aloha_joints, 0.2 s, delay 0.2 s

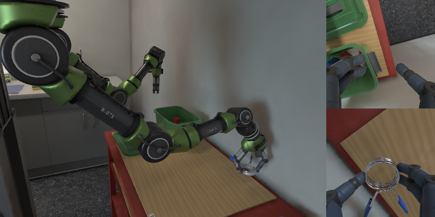R joints -2 40 63 -19 -65 -149, 766 -233 95, 3 1 -100, -90 44 -3, 50, tips 0 -32 145, 12 36 147, -12 35 147. L joints 19 40 93 -30 -103 -144, 627 459 260, 0 -1 -100, 36 93 -1, 54, tips 0 36 146, 12 -35 147, -12 -35 147. Torso joints 645. Base. Camera 146 -761 598, 38 86 -33, 92 -39 3
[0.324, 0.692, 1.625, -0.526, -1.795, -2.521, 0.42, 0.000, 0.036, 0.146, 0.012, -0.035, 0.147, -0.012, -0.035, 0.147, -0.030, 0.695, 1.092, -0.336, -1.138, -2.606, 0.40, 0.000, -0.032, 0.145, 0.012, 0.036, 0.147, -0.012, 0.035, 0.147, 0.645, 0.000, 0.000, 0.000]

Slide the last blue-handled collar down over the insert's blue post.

[0.324, 0.692, 1.623, -0.526, -1.793, -2.520, 0.43, 0.000, 0.036, 0.146, 0.012, -0.035, 0.147, -0.012, -0.036, 0.147, -0.219, 0.671, 1.405, -0.724, -1.780, -1.838, 0.28, 0.000, -0.008, 0.137, 0.012, 0.014, 0.142, -0.012, 0.012, 0.142, 0.645, 0.000, 0.000, 0.000]
